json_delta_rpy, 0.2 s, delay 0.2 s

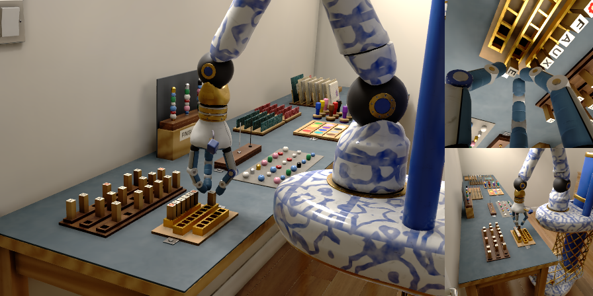R 382 69 63, 4 1 -100, 100 1 4, 16, tips 0 -28 147, 9 5 147, -8 5 147. Base. Camera -155 1070 482, 43 -86 -28, -89 -46 4

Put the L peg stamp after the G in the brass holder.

{"arm": {"position": {"x": 17.5, "y": -6.1, "z": 3.4}, "rotation": {"roll": 0.3, "pitch": 0.4, "yaw": -10.6}}}
